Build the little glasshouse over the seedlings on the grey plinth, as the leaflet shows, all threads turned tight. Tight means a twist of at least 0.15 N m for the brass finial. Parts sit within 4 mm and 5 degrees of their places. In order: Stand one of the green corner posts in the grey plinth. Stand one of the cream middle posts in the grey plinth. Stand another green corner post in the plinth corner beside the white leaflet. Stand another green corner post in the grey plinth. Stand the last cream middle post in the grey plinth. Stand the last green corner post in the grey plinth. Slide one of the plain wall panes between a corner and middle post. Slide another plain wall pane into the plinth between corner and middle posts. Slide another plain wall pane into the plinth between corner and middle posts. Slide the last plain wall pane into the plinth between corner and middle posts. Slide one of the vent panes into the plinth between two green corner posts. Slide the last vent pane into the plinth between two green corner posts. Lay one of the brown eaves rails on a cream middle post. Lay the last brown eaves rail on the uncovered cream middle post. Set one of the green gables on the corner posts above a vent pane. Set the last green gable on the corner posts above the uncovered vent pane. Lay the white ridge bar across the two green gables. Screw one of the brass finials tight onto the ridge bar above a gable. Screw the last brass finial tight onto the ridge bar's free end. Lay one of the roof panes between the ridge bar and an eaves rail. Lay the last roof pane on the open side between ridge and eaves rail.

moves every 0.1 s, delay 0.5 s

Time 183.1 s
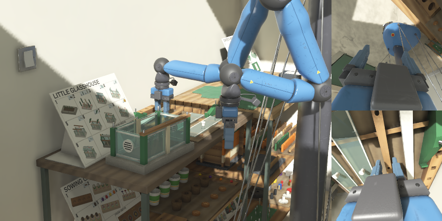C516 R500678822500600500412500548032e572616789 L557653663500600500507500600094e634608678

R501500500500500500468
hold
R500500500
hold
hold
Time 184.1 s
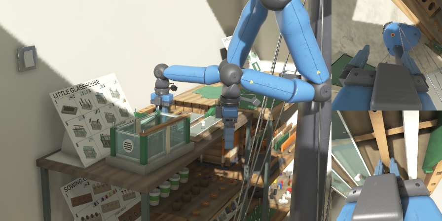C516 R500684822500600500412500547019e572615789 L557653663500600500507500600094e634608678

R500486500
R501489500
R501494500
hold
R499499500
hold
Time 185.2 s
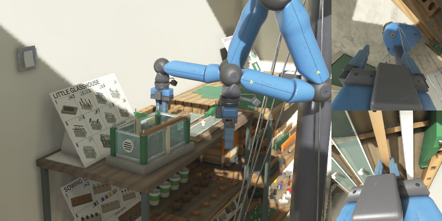C516 R500678822500600500412500547019e572616789 L557653663500600500507500600094e634608678

R485478450500502500500
R485478448
R484477448499502500500
R484477448499502500500
R484478447499502500500
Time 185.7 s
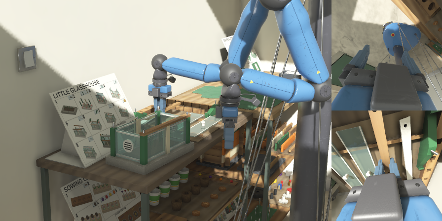C516 R497671811500600501412500548019e572616786 L557653663500600500507500600094e634608678

R483478447499502500500
R484478447500502500500
R484479447500502500500
R484480447499502500500
R484481446499502500500
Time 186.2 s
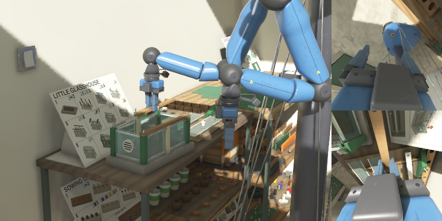C516 R488659783500600501414500551019e568615779 L557653663500600500507500600094e634608678

R484483446499502500500
R484487447500502500500
R486494454
R489501464
R494509480
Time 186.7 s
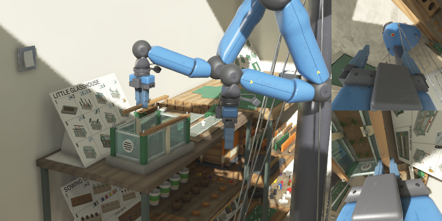C516 R479647753500600501416500555019e556610769 L557653663500600500507500600094e634608678

R498513493
R500509500
R500503501
hold
hold
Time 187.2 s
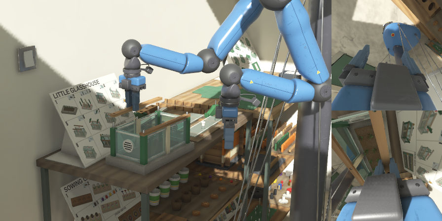C516 R472644728501600501418500557019e546601757 L557653663500600500507500600094e634608678

R500500500500501500500
R501502500
R501504500
R501505500
R500505500
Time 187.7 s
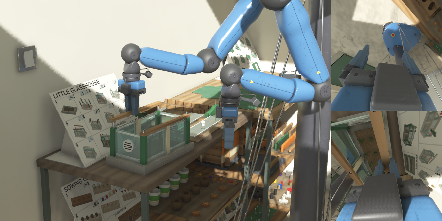C516 R472648728500600501418500557019e545600756 L557653663500600500507500600094e634608678

R500506500
R500505500
R501505500
R500505500499500500500
R500505500
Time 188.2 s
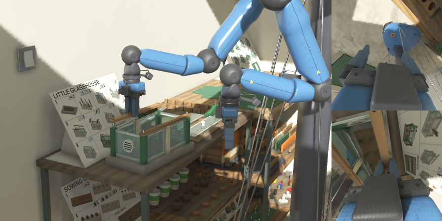C516 R472649728500600500418500558019e546601756 L557653663500600500507500600094e634608678

R500505501
R501506500
R500505500
hold
R500501500
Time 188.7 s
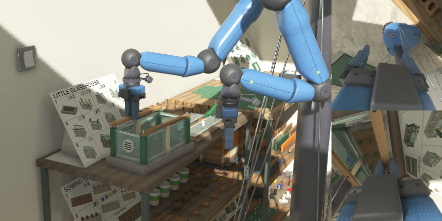C516 R472653728500600500418500558019e546601757 L557653663500600500507500600094e634608678

hold
hold
R500501500500500500513
hold
hold
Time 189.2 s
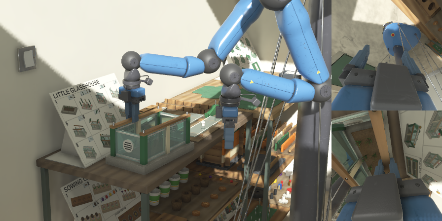C516 R472655728500600500418500558019e546601757 L557653663500600500507500600094e634608678

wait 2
R500500500
R501494500
R501483500
R503478506
R508481518
R511489534500499500500
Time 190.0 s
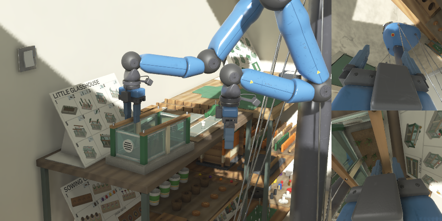C516 R472655728500600500418500558032e546601757 L557653663500600500507500600094e634608678

R512496550
R512501560500498500500
R509505564
R505507564500498499500
R501508564501497499500
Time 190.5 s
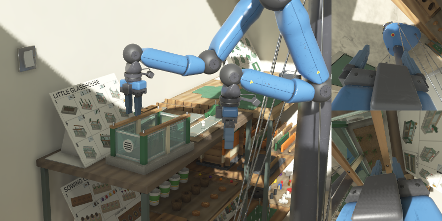C516 R474647731500600500418500557032e548602758 L557653663500600500507500600094e634608678

R498509564501497500500
R497510564501498500500
R495510563501498500500
R492511563500497500500
R490512562
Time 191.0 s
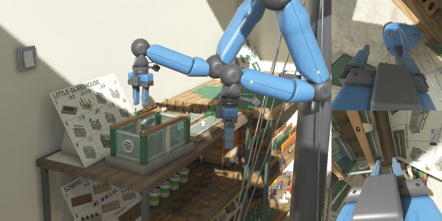C516 R479648763500600499416501555032e556609772 L557653663500600500507500600094e634608678

R488515561501498500500
R486519557
R485524550501499501500
R489526535501499501500
R494526517
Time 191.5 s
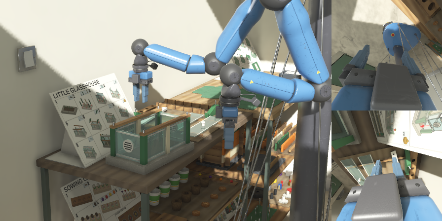C516 R477653798501600499413501550032e554608785 L557653663500600500507500600094e634608678

R497519504
R499508500
hold
hold
hold
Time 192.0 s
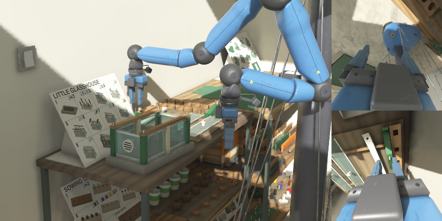C516 R470665826501600499412501548032e544599798 L557653663500600500507500600094e634608678

R499507500
R499514501
R500517501499499500500
R501517500
R500513500
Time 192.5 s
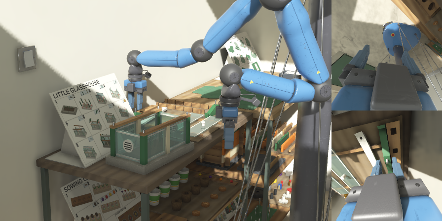C516 R469670828500600500412500548032e543598799 L557653663500600500507500600094e634608678

R500508500
R500503500
hold
hold
R500500500500500500468
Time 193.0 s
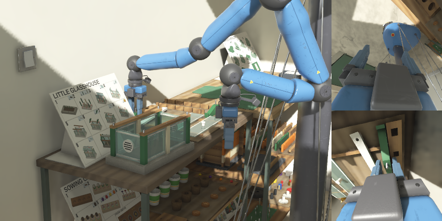C516 R469677828500600499412501547032e540595800 L557653663500600500507500600094e634608678

hold
hold
R500499500
hold
hold
R500497500
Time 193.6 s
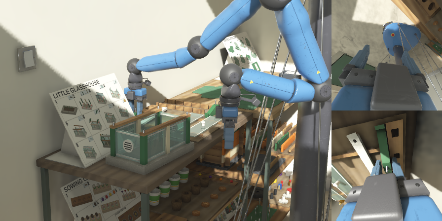C516 R469680828500600499412501547032e539594801 L557653663500600500507500600094e634608678

R500493500
R501488500
R501484500
R501485500
R500490500
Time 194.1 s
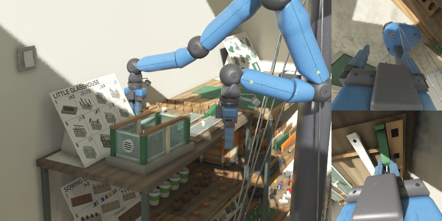C516 R469679828500600499412501547019e539594800 L557653663500600500507500600094e634608678

R500495500
hold
hold
hold
hold
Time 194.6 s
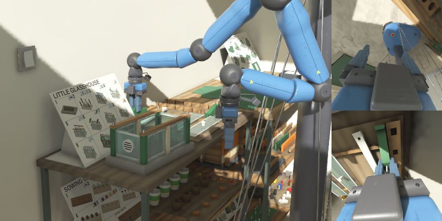C516 R469673828500600499412500547019e542597800 L557653663500600500507500600094e634608678

R506489498
R513477495
R521470486
R527466477500501500500
R528466466500506500500
R525467456500512500500
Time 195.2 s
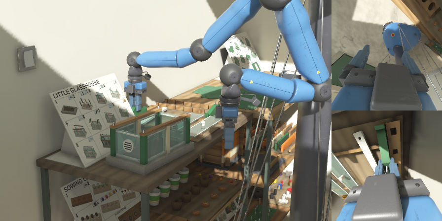C516 R469672828500600499412501547019e542597800 L557653663500600500507500600094e634608678

R519470450500519503500
R513473446500524508500
R509476443498528510500
R506477441496531510500
R502479440493533509500
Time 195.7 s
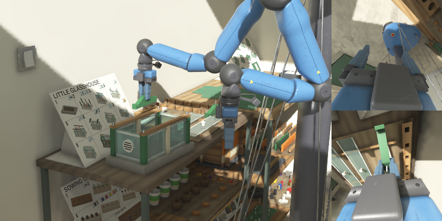C516 R482654816499600500415499553019e556608792 L557653663500600500507500600094e634608678

R500482439491535508500
R498485438489535505500
R495486438488534504500
R493487437487533502500
R492488437487532500500
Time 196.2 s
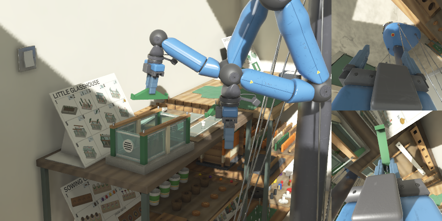C516 R488639782482598501458491591019e570616778 L557653663500600500507500600094e634608678

R491490437489530497500
R489493437490527495500
R487495437493522494500
R486497438497517492500
R486500444501510489500
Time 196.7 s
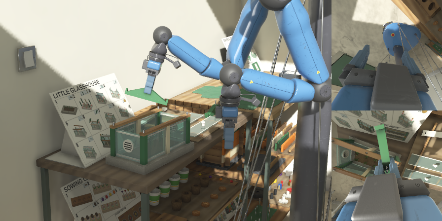C516 R486632752475597496515508598019e569615771 L557653663500600500507500600094e634608678

R487503451504504487500
R486506456505501488500
R483511459503500493500
R483516463501499497500
R489519478
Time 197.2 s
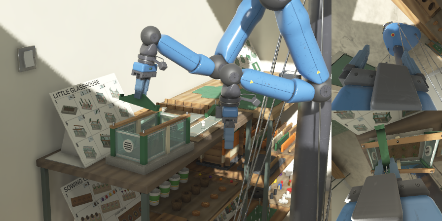C516 R479630718485599494556513582019e555606756 L557653663500600500507500600094e634608678

R495517491500500500500
R499510498
hold
hold
R500500500
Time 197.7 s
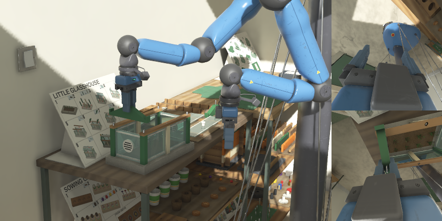C516 R471636697500600501557499582019e539587739 L557653663500600500507500600094e634608678

hold
R501502499
R501504499
R501505500
R501505500
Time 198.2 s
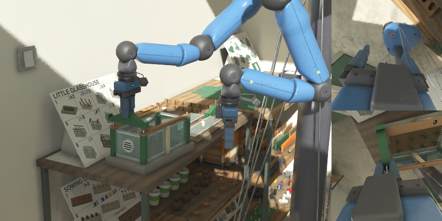C516 R470640696500600501558499582019e538584738 L557653663500600500507500600094e634608678

R501505500
R500504500
R500504500499500501500
R500504500
R500503500500500500500
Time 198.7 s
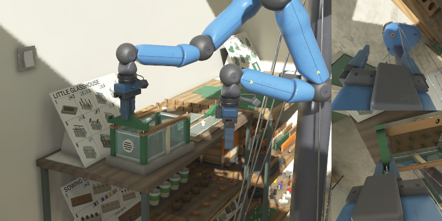C516 R471642695500600501558499582019e538585738 L557653663500600500507500600094e634608678

hold
hold
R499500500
hold
R500500500
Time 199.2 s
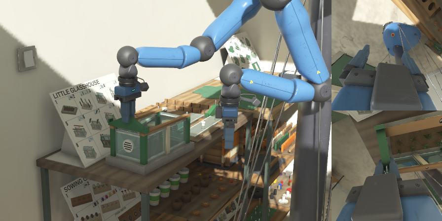C516 R471645695500600500558500582019e538585738 L557653663500600500507500600094e634608678

hold
hold
R500500500500500500513
hold
hold
hold
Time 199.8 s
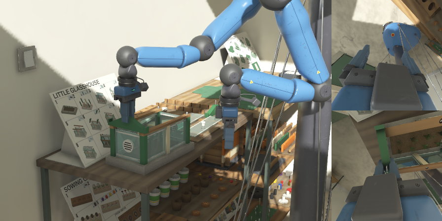C516 R470645695500600501558500582019e538585738 L557653663500600500507500600094e634608678

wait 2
R500495500
R501484500
R501472502500501500500
R502463504500503501500
R506467510501506501500
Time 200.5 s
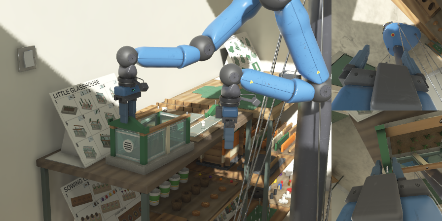C516 R470645695500600501558500582032e538585738 L557653663500600500507500600094e634608678

R511483520501508501500
R515503530501510502500
R520520538501514503500
R523530542502516504500
R524531543502516504500
